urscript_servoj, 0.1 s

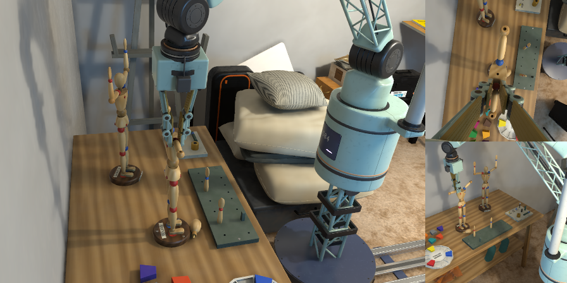R joints -21 39 89 -8 54 117, 818 263 382, 1 -12 -99, -100 1 -1, 17. Torso joints 229. Camera 1000 1130 889, -27 -82 -50, -96 28 7
servoj([-0.3705, 0.6841, 1.5521, -0.1451, 0.9510, 2.0369])
rq_move(230)
set_torso([0.229])

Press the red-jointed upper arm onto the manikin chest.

servoj([-0.3709, 0.6822, 1.5496, -0.1456, 0.9573, 2.0368])
rq_move(255)
